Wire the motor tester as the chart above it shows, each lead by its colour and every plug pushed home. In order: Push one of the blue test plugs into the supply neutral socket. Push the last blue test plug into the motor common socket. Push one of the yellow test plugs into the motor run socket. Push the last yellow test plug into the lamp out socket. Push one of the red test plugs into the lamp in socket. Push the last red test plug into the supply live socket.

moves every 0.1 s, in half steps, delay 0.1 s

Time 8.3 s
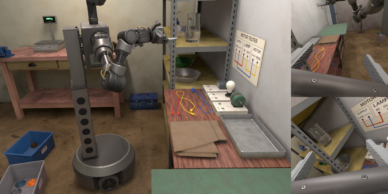C525 R533553582575507565557542429110e456599516 L489590700511507401408538493110e435619794

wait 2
L499498498
L500496494503502501500
L498492490504504500500
L498488486507504501500e520476507
L497488482507506501500e526470507
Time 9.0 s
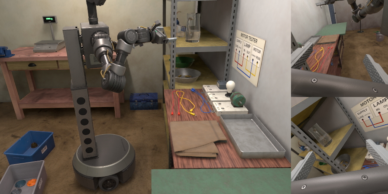C525 R533552582575507565557542429110e456599516 L489589699509508401407537494110e437618794

L496484480510506503500e533464506
L495482478512506502500e538458504
L494482474514506503500e540450503
L493484473516508502500e542444502
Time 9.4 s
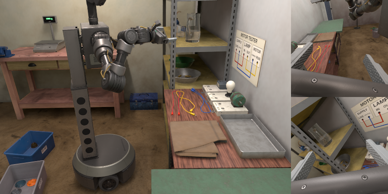C525 R533553582575507565557542429110e456600516 L488586695505515401407536500110e443611795

L493482473519508503500e545434504
L491484473520506503500e545426504
L492484475523504504500e542420502
L491486478525502503500e539412501
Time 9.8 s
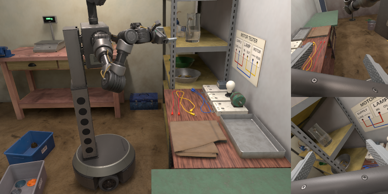C525 R533553582576507565557542429110e456600516 L487583690500526403406534509110e452598796

L493488481527500504500e537400500
L492492486529498503500e532398498
L494494490531494503500e526392496
L496496495533492502500e519386493
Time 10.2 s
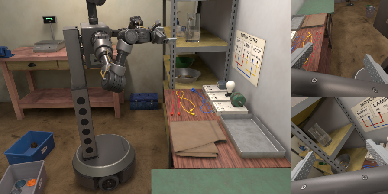C525 R533553582576507565557542429110e456600516 L486580685499545411405528516110e460579796

L501496502532488500500e509382494
L504494509534486499500e503380490
L507494517534482499500e493378488
L509492522533478497500e484380487
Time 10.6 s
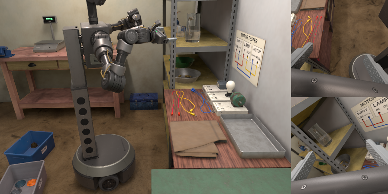C525 R533553582576507565557542429110e456600517 L486579686505565424404524515110e462555794

L512490530531476496500e474382483
L514488535530472494500e467386481
L515484542527470493500e458390480
L516480545527470491500e452396478
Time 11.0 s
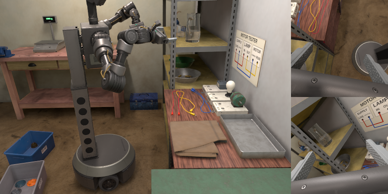C525 R533553582575507565557542429110e456600516 L488578691518580442403524503110e457531791

L518474549524468490500e447402476
L516472552522468489500e443410476
L515468554519466488500e438416475
L514466555516466487500e436424476
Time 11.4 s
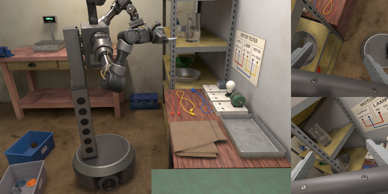C525 R533553582575507565557542429110e456600516 L491573701534586462406531487110e447512786

L510464552514468488500e436432476
L508462551512472487500e439442477
L507462549510472487500e440450479
L503464546508474488500e444458479
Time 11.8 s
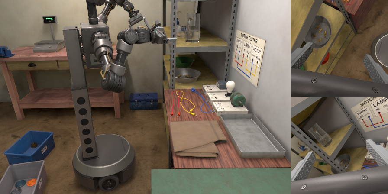C525 R533553582575507565557542429110e456600516 L494566712548585480414542470110e434498781

L501468540506476489500e449464480
L501470534504480490500e455470484
L501474530503484492500e462476485
L499478524503486492500e470480489
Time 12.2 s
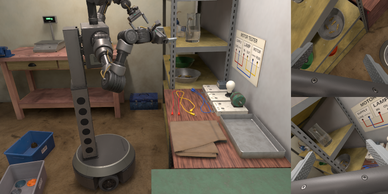C525 R533553582575507565557542429110e456600516 L494559720557581492424550458110e423490778

L499482520501490493500e475486491
L499488513500492496500
L499494507
hold
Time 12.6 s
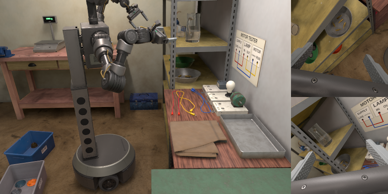C525 R533553582575507565557542429110e456600516 L494555724561579498430553453110e418487776

hold
hold
B500500499
B500500494
B500500487
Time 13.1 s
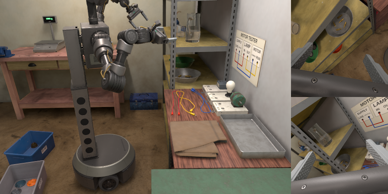C525 R533553582576507565557542429110e456600516 L494555724561579498430553452110e418487776

B500500478
R499500498 B500500471
R498500496 L501500497 B500500463
B500500457
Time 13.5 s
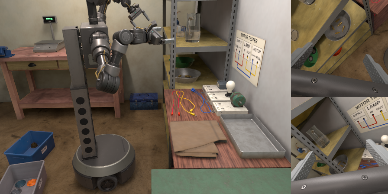C525 R528552574579507561553542426110e447599513 L498555719561579495427553457110e425487775

B500500450
B500500444
B500500439
R497500499 B500500434
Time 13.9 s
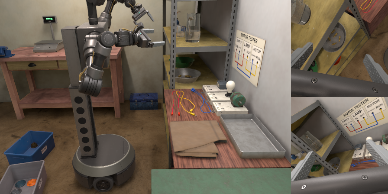C525 R517553558586507550543542420110e425600507 L505555705560579487423553466110e441487769

B500500430
B500500425
L499500499 B500500422
R499498499 B500500419
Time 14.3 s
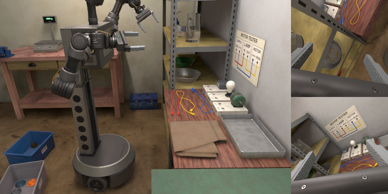C525 R490553533596507529523542412110e392600505 L512555679555579473417553485110e464487757

B500500417
B500500418
B500500418
B500500418
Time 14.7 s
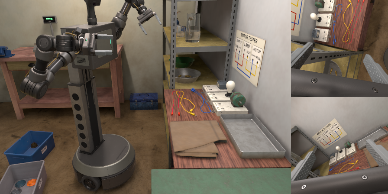C525 R455552513600507504501542409110e354600510 L513555649547579461416553506110e486487737

B500500418
B500500421
B500500423
B500500427
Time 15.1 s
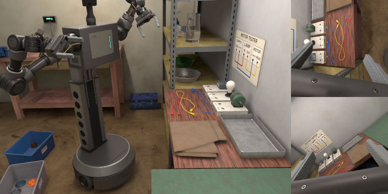C525 R417552504598507480478542412110e319600525 L507555620536579450420553527110e502487713

B500500431
R502500502 B500500436
B500500442
B500500446
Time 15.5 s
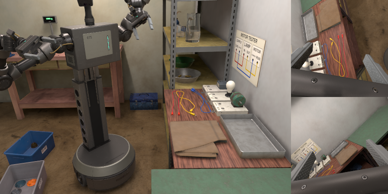C525 R384552503591507459460542418110e293600545 L497555598525579444427553543110e511487689

R502500500 B500500453
L502500502 B500500460
B500500467
B500500474
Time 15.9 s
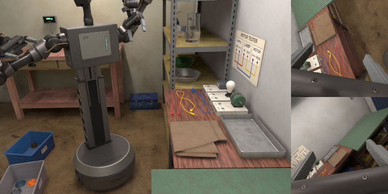C525 R361553506584507446449542425110e277600561 L487555584516579441434553553110e514487672

R504498500 B500500483
L502500502 B500500490
B501500497
R502500502 B506500500
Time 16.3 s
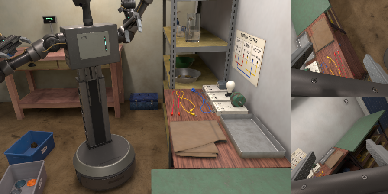C525 R353552508581507442444542428110e271599568 L482555579513579440438553557110e515487665

B513500500
B521500500
L503502493 B529500499
B537500499
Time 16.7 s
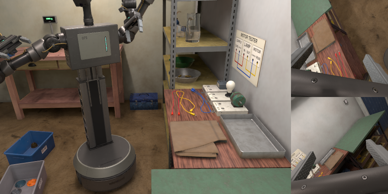C525 R355552505581507441444541428110e274600564 L484555575513579440438554557110e518487661

B544500499
B549500499
R502500498 B555500499
B560500498
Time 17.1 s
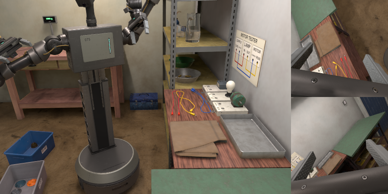C525 R364552488581507441444542428110e282600548 L493555559512579440438554557110e526487645

B562500498
B567500498
B570500498
B571500498
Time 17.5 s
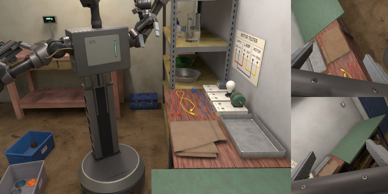C525 R376552464580507441444542428110e295599525 L506555534512579440438554558110e539487620

B571500498
B571500498
B570500498
B567500498
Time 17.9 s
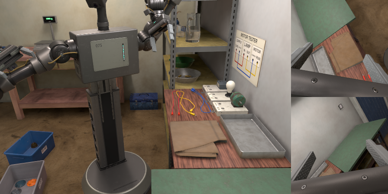C525 R390552437580507440443542429110e309599498 L520555506512579440438553558110e554487592

B564500498
B560500498
B555500499
B550500499
